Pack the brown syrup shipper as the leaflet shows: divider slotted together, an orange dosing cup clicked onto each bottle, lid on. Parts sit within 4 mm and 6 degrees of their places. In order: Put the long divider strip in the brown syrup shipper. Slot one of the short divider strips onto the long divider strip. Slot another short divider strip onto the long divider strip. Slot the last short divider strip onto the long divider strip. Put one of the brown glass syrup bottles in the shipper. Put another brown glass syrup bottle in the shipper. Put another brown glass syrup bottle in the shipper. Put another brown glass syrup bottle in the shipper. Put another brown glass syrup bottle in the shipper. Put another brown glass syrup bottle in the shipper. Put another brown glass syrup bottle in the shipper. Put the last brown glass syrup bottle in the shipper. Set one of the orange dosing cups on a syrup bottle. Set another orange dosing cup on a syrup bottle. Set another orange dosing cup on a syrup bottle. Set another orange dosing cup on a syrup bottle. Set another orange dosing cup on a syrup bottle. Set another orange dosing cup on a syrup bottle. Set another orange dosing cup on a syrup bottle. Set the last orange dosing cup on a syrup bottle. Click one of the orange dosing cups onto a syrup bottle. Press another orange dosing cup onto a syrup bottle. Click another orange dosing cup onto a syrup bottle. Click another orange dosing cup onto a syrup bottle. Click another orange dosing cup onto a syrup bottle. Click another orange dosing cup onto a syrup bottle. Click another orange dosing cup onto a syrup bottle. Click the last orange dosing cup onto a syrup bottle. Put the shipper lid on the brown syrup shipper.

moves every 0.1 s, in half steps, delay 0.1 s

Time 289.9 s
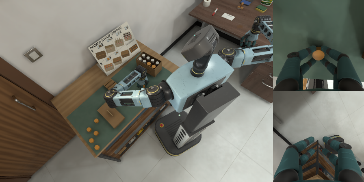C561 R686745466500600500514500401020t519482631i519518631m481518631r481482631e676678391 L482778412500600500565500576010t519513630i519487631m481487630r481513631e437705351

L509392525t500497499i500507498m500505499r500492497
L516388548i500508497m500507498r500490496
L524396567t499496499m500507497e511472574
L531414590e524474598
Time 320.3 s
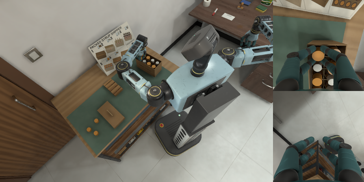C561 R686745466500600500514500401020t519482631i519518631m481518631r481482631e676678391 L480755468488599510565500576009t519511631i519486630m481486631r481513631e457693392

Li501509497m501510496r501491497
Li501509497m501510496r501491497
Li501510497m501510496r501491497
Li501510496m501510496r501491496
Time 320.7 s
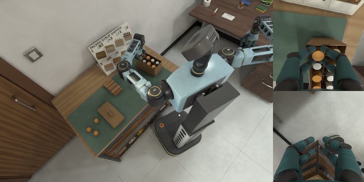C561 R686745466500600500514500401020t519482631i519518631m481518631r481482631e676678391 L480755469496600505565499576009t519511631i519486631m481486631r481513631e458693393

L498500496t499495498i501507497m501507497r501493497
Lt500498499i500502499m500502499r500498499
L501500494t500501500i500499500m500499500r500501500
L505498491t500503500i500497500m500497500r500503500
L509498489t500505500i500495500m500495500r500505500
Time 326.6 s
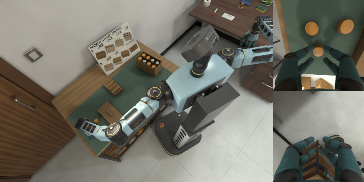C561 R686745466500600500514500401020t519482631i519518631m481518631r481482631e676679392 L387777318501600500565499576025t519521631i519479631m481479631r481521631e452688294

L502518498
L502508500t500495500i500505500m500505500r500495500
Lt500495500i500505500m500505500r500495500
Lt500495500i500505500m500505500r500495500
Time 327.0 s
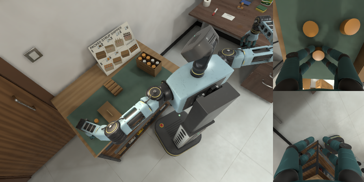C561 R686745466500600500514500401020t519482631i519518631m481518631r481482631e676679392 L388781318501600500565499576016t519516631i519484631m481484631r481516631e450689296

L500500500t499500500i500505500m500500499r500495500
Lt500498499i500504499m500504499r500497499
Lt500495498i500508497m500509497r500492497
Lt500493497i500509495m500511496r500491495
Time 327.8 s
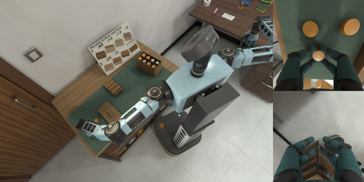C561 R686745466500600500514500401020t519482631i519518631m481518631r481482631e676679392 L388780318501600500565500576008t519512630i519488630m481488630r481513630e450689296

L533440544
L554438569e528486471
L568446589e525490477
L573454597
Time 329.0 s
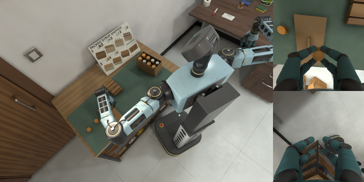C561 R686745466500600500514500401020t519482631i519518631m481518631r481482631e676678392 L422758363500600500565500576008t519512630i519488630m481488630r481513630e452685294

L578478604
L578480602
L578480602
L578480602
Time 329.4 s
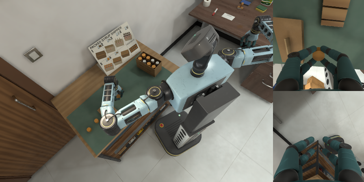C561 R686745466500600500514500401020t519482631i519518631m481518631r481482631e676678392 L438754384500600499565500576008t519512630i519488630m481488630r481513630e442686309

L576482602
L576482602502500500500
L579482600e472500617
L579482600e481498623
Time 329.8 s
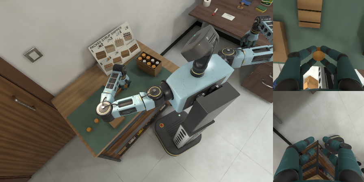C561 R686745466500600500514500401020t519482631i519518631m481518631r481482631e676678392 L451751400500600499565500576008t519512630i519488630m481488630r481513630e436688323

L577482600e491494624
L576482602e501496625
L576482602
L579484600
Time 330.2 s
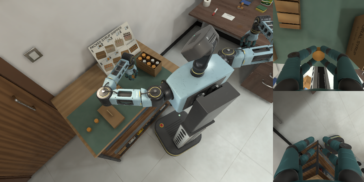C561 R686745467500600500514500401020t519482631i519518631m481518631r481482631e676678392 L465748419500600499565500576008t519512630i519488630m481488630r481513630e434687346

L577484600
L579484600
L577486600
L573490597
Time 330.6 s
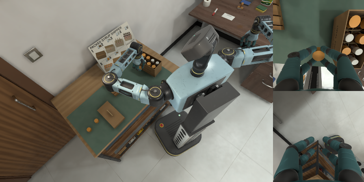C561 R686745467500600500514500401020t519482631i519518631m481518631r481482631e676678391 L481745440500600499565501576008t519512630i519488630m481488630r481513630e443687374

L564494586
L556498573
L538504551
L524508533
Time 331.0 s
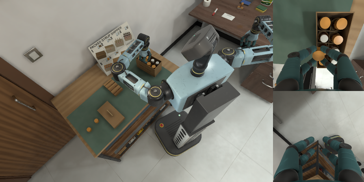C561 R686745467500600500514500401020t519482631i519518631m481518631r481482631e676678391 L493745454500600499565501576008t519512630i519488630m481488630r481513630e453687388

hold
L502502504
hold
L498500498
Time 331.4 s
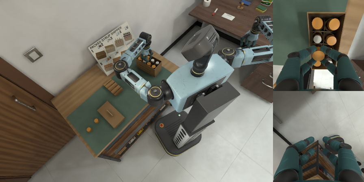C561 R686745466500600500514500401020t519482631i519518631m481518631r481482631e676678391 L494745456500600500565500576008t519512630i519488630m481488630r481513630e455688390

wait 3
L498498496
L497498494
hold
hold
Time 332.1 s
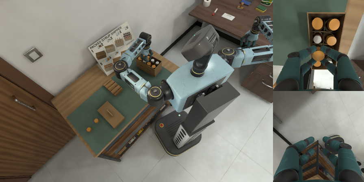C561 R686745466500600500514500401020t519482631i519518631m481518631r481482631e676678391 L494745456500600500565500576008t519512630i519488630m481488630r481513630e455688390

hold
L483508508
L467520520502500500500
L463526524
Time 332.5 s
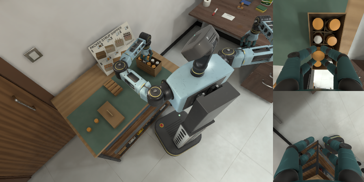C561 R686745466500600500514500401020t519482631i519518631m481518631r481482631e676678391 L492746457500600500565500576008t519512630i519488630m481488630r481513630e455688390

L470528518504500498500
L483522508
L492518501
L498514498
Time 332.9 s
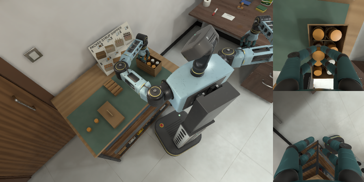C561 R686745467500600500515500401020t519482631i519518631m481518631r481482631e676678391 L488751460501600501565498576008t519512630i519488630m481488630r481513630e455690390

L498512496
L498510496
L498508498
L500506498
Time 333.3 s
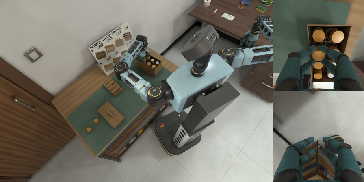C561 R686745466500600500514500401020t519482631i519518631m481518631r481482631e676678391 L487753460501600502565498576008t519512630i519488630m481488630r481513630e455691390

L500506498
L502506498
L500506498
L500504498
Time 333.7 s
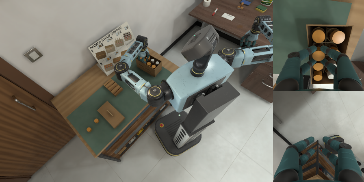C561 R686745466500600500514500401020t519482631i519518631m481518631r481482631e676678391 L487755461501600502565498576008t519512630i519488630m481488630r481513630e455692390

hold
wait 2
L498498498t500497499i500506498m500506498r500493498
L496498500t500502500i500500499m500500499r500499499
L492498503t500507501i500494500m500494500r500505500
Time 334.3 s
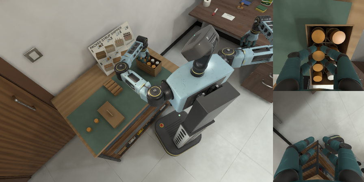C561 R686745466500600500514500401020t519482631i519518631m481518631r481482631e676678391 L488755461501600502565498576008t519512630i519488630m481487630r481513631e455692390

L489498507t499508501i500492501m500492501r500507501
Lt499508501i500492501m500492501r500508501
L492492501t500504500i500492501m500492501
L491472495t500501500i500492501m500492501r500502500
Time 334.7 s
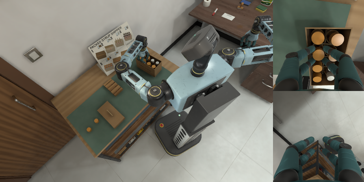C561 R687745467500600500514500401020t519482631i519518631m481518631r481482631e676678391 L487755462501600502565498576021t518521631i519483630m481483630r481520631e456692391

L486448486
L471436460498500502500i500494501m500494501e469462470
L452436434i500501500m500500501
L436450414m500502500
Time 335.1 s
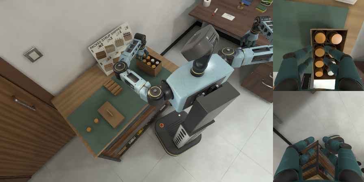C561 R686745467500600500515500401020t519482631i519518631m481518631r481482631e676678391 L484748460501600502565498576028t519521631i519476631m481477631r481521631e453688388

L425466402i500503500m500503500
L422482396i500502500
L420492394496500500500m500502500
L420498396i500501500
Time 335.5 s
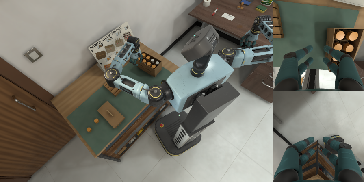C561 R686745466500600500514500401020t519482631i519518631m481518631r481482631e676678391 L472741444500600502565498576026t519521631i519478631m481478631r481521631e442685372

L420502396
L422504396
L422508394
L422510394
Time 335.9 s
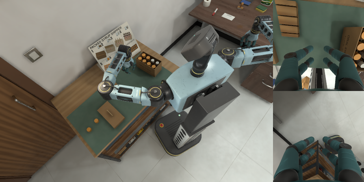C561 R686745466500600500514500401020t519482631i519518631m481518631r481482631e676678391 L455741424500600501565499576025t519521631i519479631m481479631r481521631e434686346

L420512394
L420514396
L420514396
L422516396
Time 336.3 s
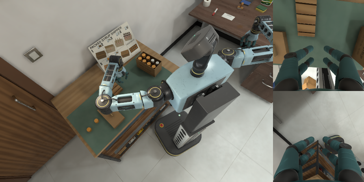C561 R686745466500600500514500401020t519482631i519518631m481518631r481482631e676678392 L441743405500600501565499576025t519521631i519479631m481480631r481521631e435687326

L422516396
L422518396
L422518398
L424518398
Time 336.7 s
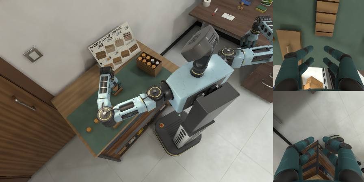C561 R686745466500600500514500401020t519482631i519518631m481518631r481482631e676678392 L426746387501600501565499576025t519521631i519479631m481480631r481521631e441686310

Re500500498 L424518398e535500442
L424520398e532500450
L424520398e527502459
L423522400e522500466
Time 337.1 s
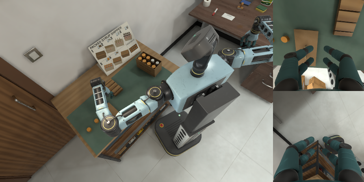C561 R686745466500600500514500401020t519482631i519518631m481518631r481482631e676678392 L412750369501600501565499576025t519521631i519479631m481480631r481521631e447686300

L423522400e517500474
L423524400e512500481
L423526400e507500489
L423528402e500502496
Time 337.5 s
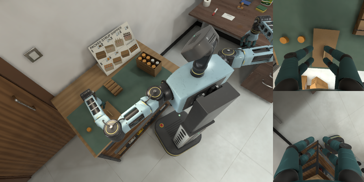C561 R686745466500600500514500401020t519482631i519518631m481518631r481482631e676678392 L400753353501600501565499576025t519521631i519479631m481480631r481521631e450686297

L425530402e496502503
L427534405e490504513
Re500502498 L428538409e483508520
L439542422
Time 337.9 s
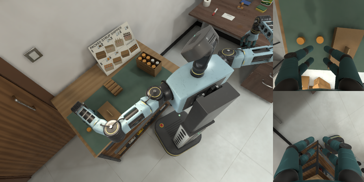C561 R686745466500600500514500401020t519482631i519518631m481518631r481482631e676679392 L386759336501600501565499576025t519521631i519479631m481480631r481521631e449687297

L451542438
L467538460
L480530479
L493518493
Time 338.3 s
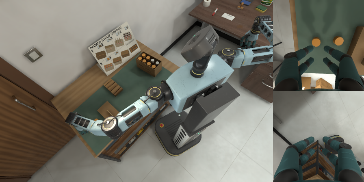C561 R686745466500600500514500401020t519482631i519518631m481518631r481482631e676679391 L376766323501600501565499576025t518521631i519479631m481480631r481521631e446688302

hold
hold
hold
hold
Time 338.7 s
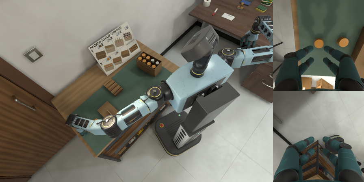C561 R686745466500600500514500401020t519482631i519518631m481518631r481482631e676679391 L375769322500600500565500576025t519521631i519479631m481480631r481521631e445688303

hold
L502500502
hold
L502500502
hold
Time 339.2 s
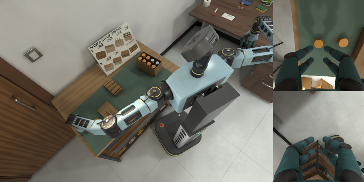C561 R686745466500600500514500401020t519482631i519518631m481518631r481482631e676679391 L375769323500600500565500576025t519521631i519479631m481480631r481521631e445688303

hold
L493516507
L486532514
L484546516
L487550510
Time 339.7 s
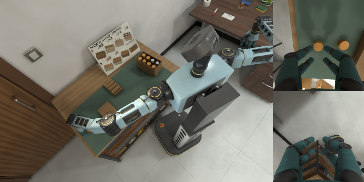C561 R686745466500600500514500401020t519482631i519518631m481518631r481482631e676679391 L374772324500600500565500576025t518521631i519479631m481480631r481521631e443689306

L493542505
L498530500t500495500i500505500m500505500r500495500
L500516498
L502508498i500505500m500505500r500495500
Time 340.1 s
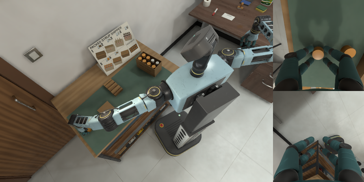C561 R686745466500600500514500401020t519482631i519518631m481518631r481482631e676679391 L373780325500600500565500576021t519519631i519481631m481481631r481519631e440690313

Lt500495500i500505500m500505500r500495500
Lt500495500i500505500m500505500r500495500
L500500500i500501500m500506500r500495500
Lt500498499i500504498m500504498r500496498
